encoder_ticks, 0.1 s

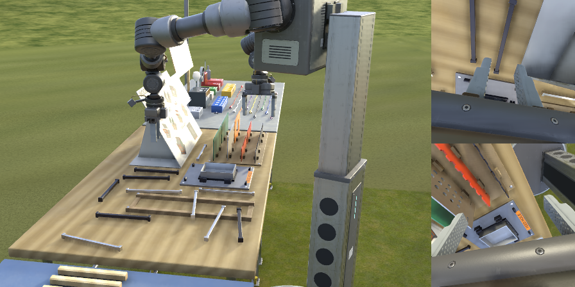R joints 78 43 -116 135 -60 -24 80, 295 -229 191, -9 17 -98, -99 -7 8, 110. L joints 78 7 -113 68 -63 -2 -7, 558 110 137, 0 0 -100, 36 -93 0, 34. Torso joints 920. Base. Camera -553 1608 708, 47 -83 -31, -87 -50 1
2935,2539,725,3579,1369,1770,2956,110,2937,2133,760,2818,1333,2024,1971,34,920,0,0,2048

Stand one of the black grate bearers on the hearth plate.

2994,2495,645,3591,1375,1744,2921,110,2938,2133,761,2819,1332,2024,1972,34,920,0,0,2048
